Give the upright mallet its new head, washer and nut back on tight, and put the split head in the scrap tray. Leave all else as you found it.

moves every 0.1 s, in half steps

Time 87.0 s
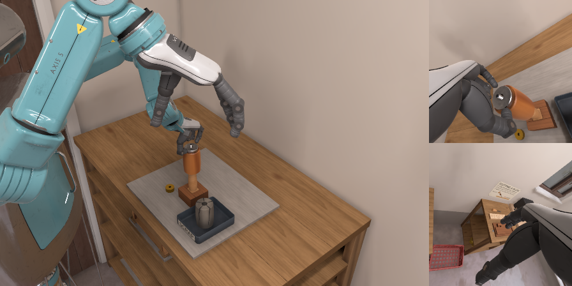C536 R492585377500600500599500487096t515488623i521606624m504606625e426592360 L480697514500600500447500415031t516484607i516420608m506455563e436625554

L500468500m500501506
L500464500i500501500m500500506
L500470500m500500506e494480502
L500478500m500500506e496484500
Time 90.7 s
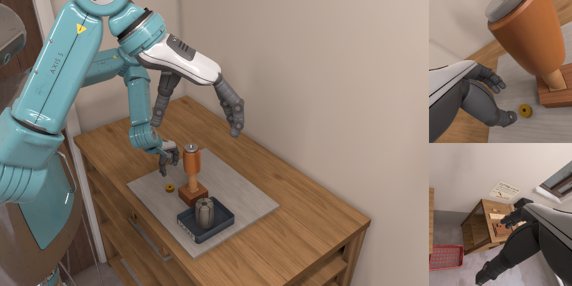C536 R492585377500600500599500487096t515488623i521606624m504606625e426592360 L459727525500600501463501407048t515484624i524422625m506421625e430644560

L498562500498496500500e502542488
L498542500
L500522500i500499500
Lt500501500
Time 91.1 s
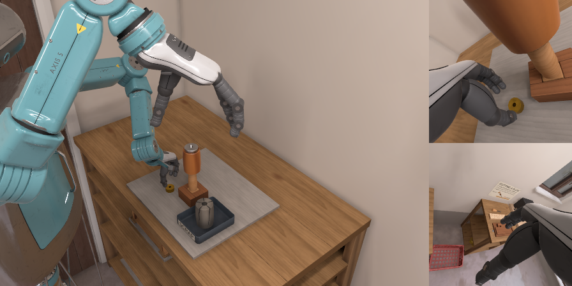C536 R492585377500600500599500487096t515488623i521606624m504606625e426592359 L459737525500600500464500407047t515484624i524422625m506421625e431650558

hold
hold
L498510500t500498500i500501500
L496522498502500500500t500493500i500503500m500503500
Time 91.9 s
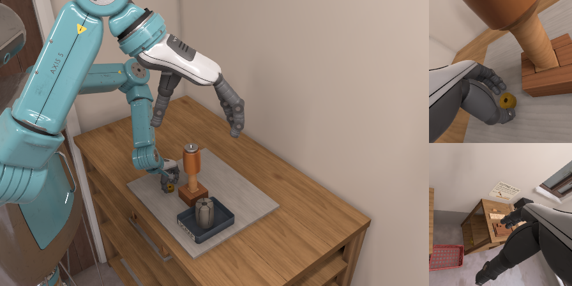C536 R492585377500600500599500487096t515488623i521606624m504606625e426592360 L459745524500600501464500407040t515480624i524425625m506424625e432655555

L500510500i500499501
hold
L500500500
Lt500497500i500503500m500502500
Lt500495500i500506500m500505500
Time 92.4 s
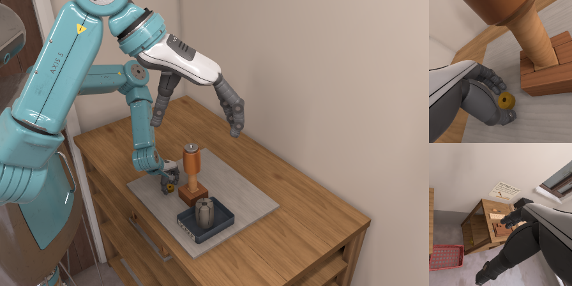C536 R492585377500600500599500487096t515488623i521606624m504606625e426592360 L459746525500600501464501407043t515482624i524424626m506424625e431656556

Lt500495500i500506500
Lt500495500i500506500m500505500
Lt500496500i500506500m500505500
Lt500496500i500506500
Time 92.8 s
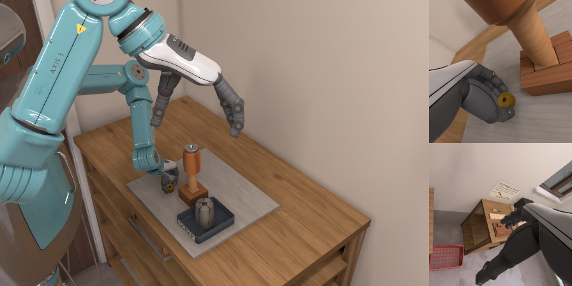C536 R492585377500600500599500487096t515488623i521606624m504606625e426592360 L459746524500600501464501407030t515476624i524432626m506430625e431656556

Lt500496500i500506500m500505500
Lt500501500i500501499m500505500
hold
Lt500495499i499505499m500500499
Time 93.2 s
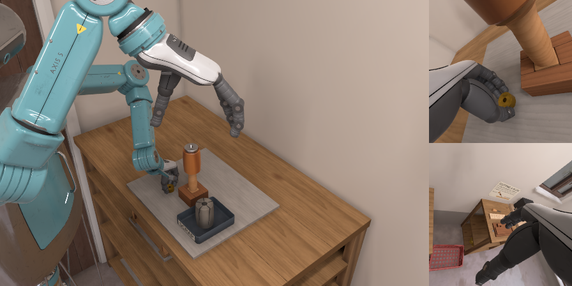C536 R492585377500600500599500487096t515488623i521606624m504606625e426592360 L459746525500600501464501407028t515477625i524434625m506435625e431656556

Lt501487498i499508499m500501499
Lt501484497i499508499m500503499
Lt501486497m500504499
Lt502487497i499509498
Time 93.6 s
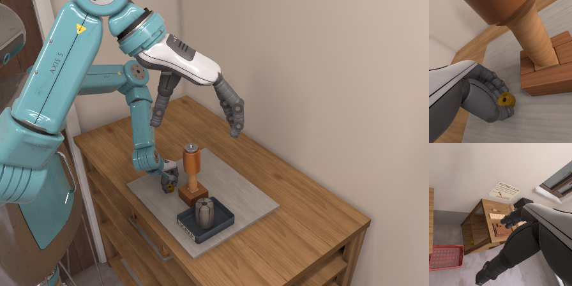C536 R492585377500600500599500487096t515488623i521606624m504606625e426592360 L459746524500600501464501407025t514475625i524435626m506434625e431656556

hold
Lt502488497
hold
L500498500
L500486500
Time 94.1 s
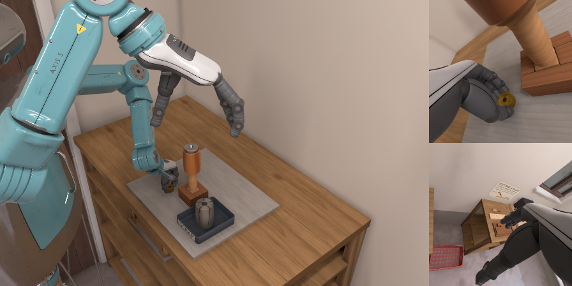C536 R492585377500600500599500487096t515488623i521606624m504606625e426592360 L459746524500600501464501407025t514475624i525435626m506435625e431656556

L500470500500498500500
L502448500500494500500
L502426498500490500500
L502408498500484500500t503486497i498510497m500505498
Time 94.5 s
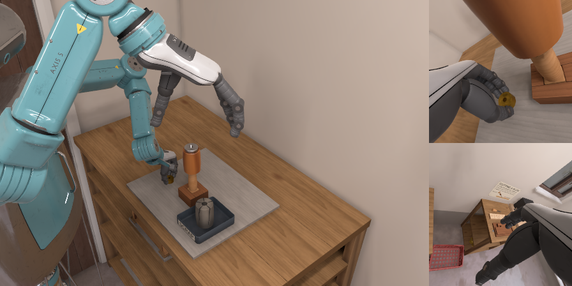C536 R492585377500600500599500487096t515488623i521606624m504606625e426592360 L459733524500600500469501405025t514475624i525435626m506435625e429652559

L504396498500478500500t503485497m500506498e498454514
L506392496500476500500t503483495i497511496
L508392494500474502500
L512392494500472502500
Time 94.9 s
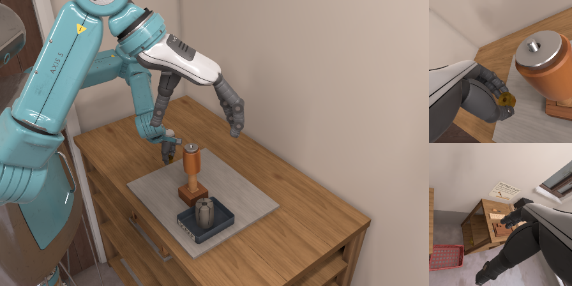C536 R492585377500600500599500487096t515488623i521606624m504606625e426592360 L460710523500600500487500401024t515475624i524435626m507435625e429643561

L516392493500470500500t503483496e516454491
L520394489500472500500e527424481
Re500500502 L529396485502472500500e529408473
L539400481502474500500e529408463
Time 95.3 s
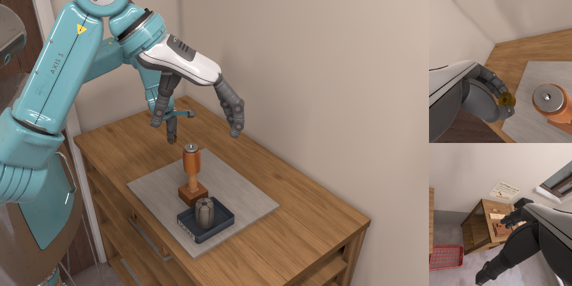C536 R492585377500600500599500487096t515488623i521606624m504606625e426592360 L465688521500600501508500400025t516475625i524435626m507435625e433629558

L549410476500476502500e532414451
L557438470500480502500e534430445
L561468468500484500500e536448439
L549496476500490500500e528468451
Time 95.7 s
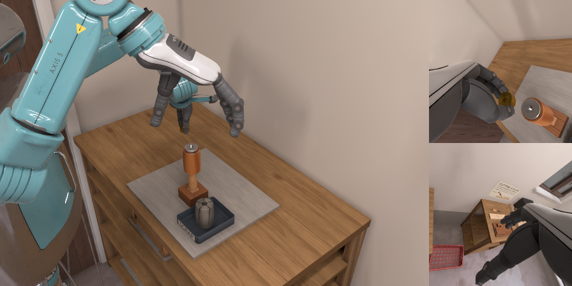C536 R492585377500600500599500487096t515488623i521606624m504606625e426592360 L477677515500600500522500402025t516475625i524435626m507435625e440614546

L532512487500494498500e519488469
L514512494t501483496i499512497e508496486
Le502498496
L500500500
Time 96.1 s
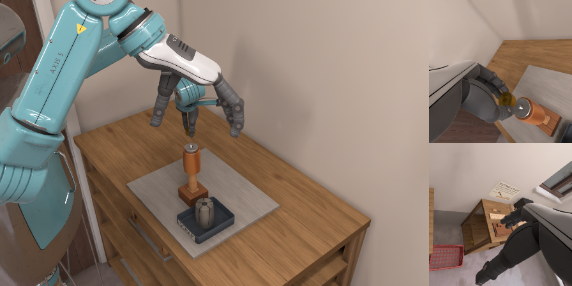C536 R492585377500600500599500487096t515488623i521606624m504606625e426592360 L480679514500600500523500403024t515475625i524435626m507435625e443612542

hold
L500502500
L500514502
L498528504
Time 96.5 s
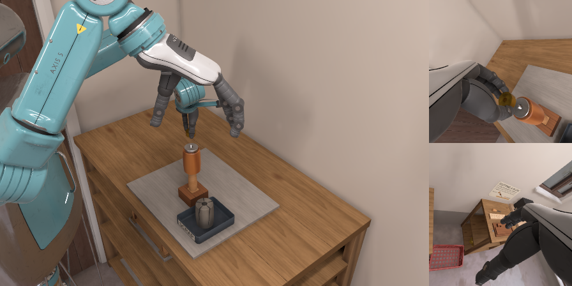C536 R492585377500600500599500487096t515488623i521606624m504606625e426592360 L480681514500600500523500403024t515475625i525435626m507435625e443613542

L498542502
L498548500
L500540500
L500526500
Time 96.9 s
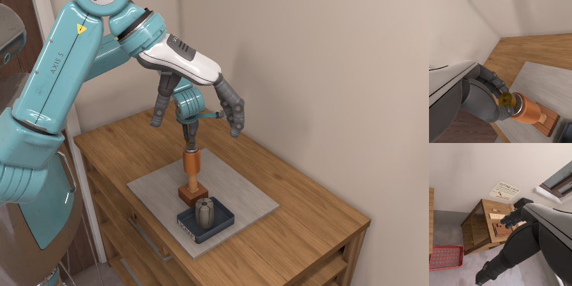C536 R492585377500600500599500487096t515488623i521606624m504606625e426592360 L480689514500600500523500403024t515475625i525435626m507435625e444617542

L500512500
hold
L500500500498500500500
hold
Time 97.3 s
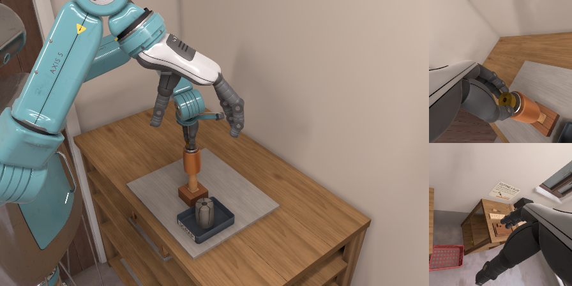C536 R492585377500600500599500487096t515488623i521606624m504606625e426592360 L480690514500600500523500403024t515475625i525436626m507435625e445618542

L500500500500506500500
L502500498500544500500
L502502498500588500500e473488533
L502502500500610500500
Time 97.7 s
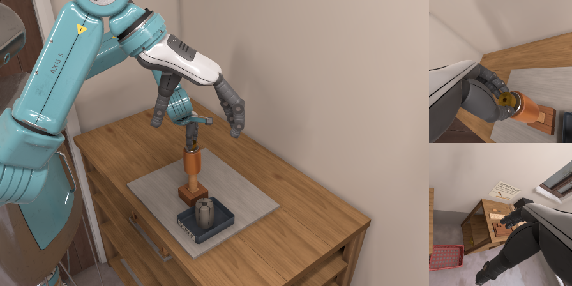C536 R492585377500600500599500487096t515488623i521606624m504606625e426592360 L480690514500600500481500402024t515475625i525435626m507435625e442617545

L500502500500612502500
L498502498498612502500e429540582
L500502498498614500500
L500502502498614500500e399562583
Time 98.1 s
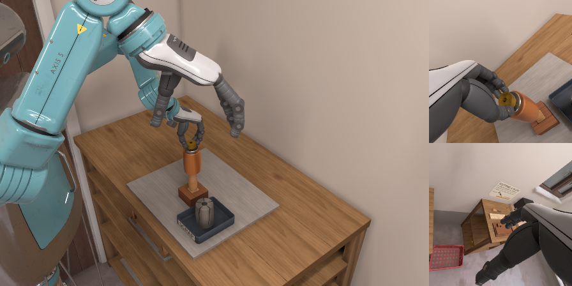C536 R492585377500600500599500487096t515488623i521606624m504606625e426592359 L480690513500600500415500447024t515475625i525435626m507435625e428622561

L498502502500612500500
L498502504500604500500
L500502502500598500500
L500504500498592500500
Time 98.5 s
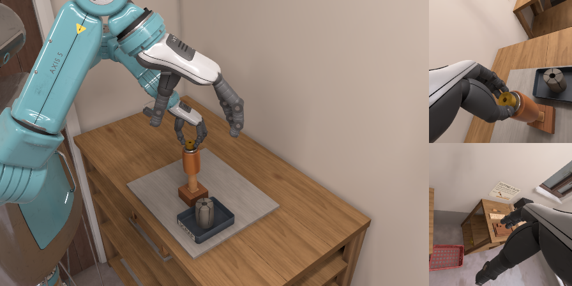C536 R492585377500600500599500487096t515488623i521606624m504606625e426592360 L480690514500600500401500511024t515475625i525435626m507436625e409631572

L500504502498588502500
L500502502500584502500
L502502502500584500500
L502504502500584500500
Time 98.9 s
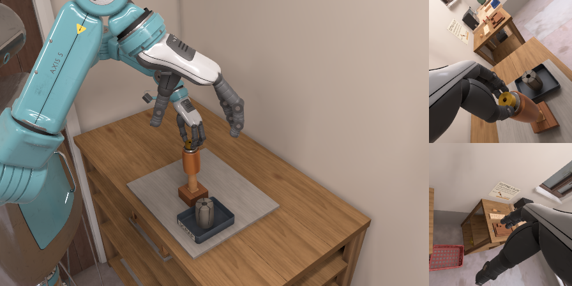C536 R492585377500600500599500487096t515488623i521606624m504606625e426592360 L480691514500600500431500573024t515475625i525435626m507436625e406633573

L502502502500586500500
L500502500500596500500
L500502500500606500500
L500502500500612500500
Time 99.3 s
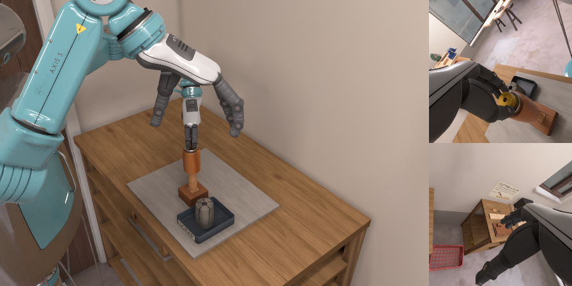C536 R492585377500600500599500487096t515488623i521606624m504606625e426592360 L480691514500600499495501600024t515475625i525435626m507436625e417631569

L500502498502614500500t502483496i498512496m499504499
L500502498502614500500
L500502500502614500500
L500502500502614500500e574490428
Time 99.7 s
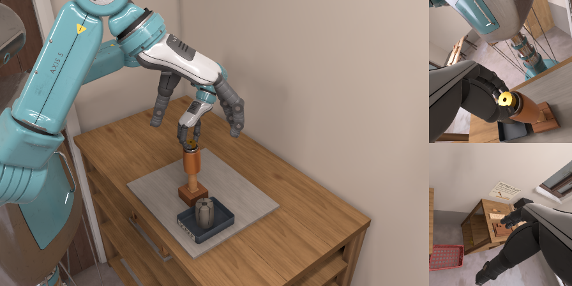C536 R492585377500600500599500487096t515488623i521606624m504606625e426592360 L480691514500600499570501571024t515475625i525435626m506436625e435631556

L500502500502606500500t501488497i498509497m500503499
L500502502502570500500t500497500i500503500m500501500
L500502502502532500500t500501500i500499500m500499500
L500502502502506500500t500501500i500499500m500498500
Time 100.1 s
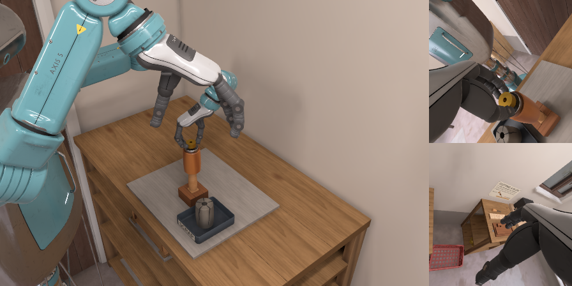C536 R492585377500600500599500487096t515488623i521606624m504606625e426592360 L480691514500600499593501536027t515476625i525434626m506435625e443630547

L502502502502482500500t500502500i500498500m500498500e494492506
L502502502500442500500t500502500i500498500m500497500
L500500500500406498500t500505500i500492500m500494500
L498500502500390500500t500504500m500493500
